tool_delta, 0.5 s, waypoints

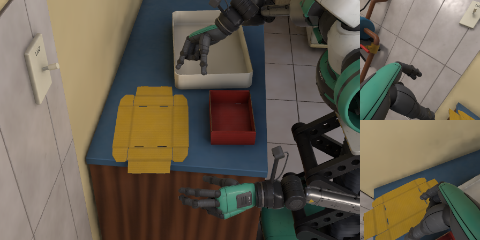R 26 805 1179, -30 74 -61, -73 23 65, 57, tips 15 -3 125, 15 93 127, 7 44 74, -10 40 66, -21 39 59. L 36 893 810, -79 28 54, 61 27 75, 81, tips 15 -2 126, 23 -97 126, 6 -99 126, -10 -40 65, -21 -39 59. Base. Camera 981, 0 65 76, 100 1 0

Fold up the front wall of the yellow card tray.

R496529528500474478496t500505499i500498498m500500501r500501500l500500500 L517516574472487520495t500500498i500506499m501507500r499500501l500500501 B500500500
